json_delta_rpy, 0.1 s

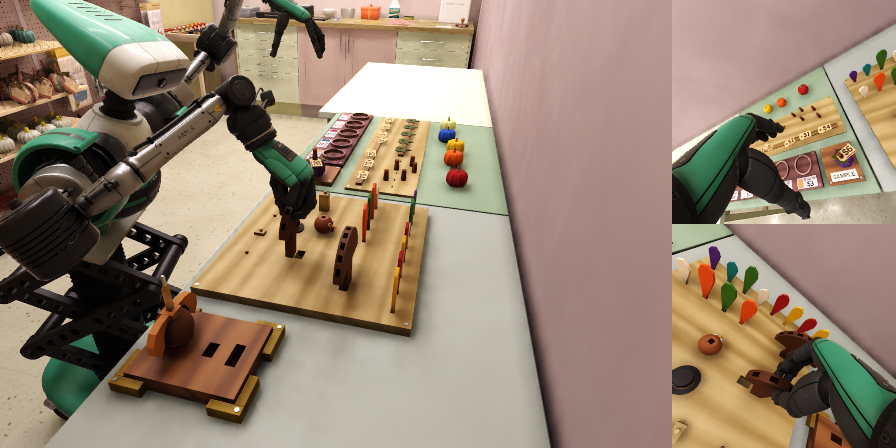R 534 -273 117, -10 2 -99, 96 -26 -10, 10, tips 15 33 124, 24 58 126, 7 59 125, -9 40 59, -21 39 53. L 520 197 312, 0 0 -100, -100 0 0, 96, tips 15 12 123, 21 -106 124, 4 -106 125, -13 -107 122, -28 -104 102. Base. Camera 600 -956 502, 2 86 -52, 100 -1 2

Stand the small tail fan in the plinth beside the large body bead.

{"right": {"position": {"x": -10.5, "y": -21.5, "z": 1.2}, "rotation": {"roll": 0.0, "pitch": -0.2, "yaw": 0.0}, "grip": 0.00, "ring": {"ring_x": -0.9, "ring_y": 0.9, "ring_z": -1.1}, "little": {"little_x": -0.3, "little_y": 1.0, "little_z": -1.1}}}
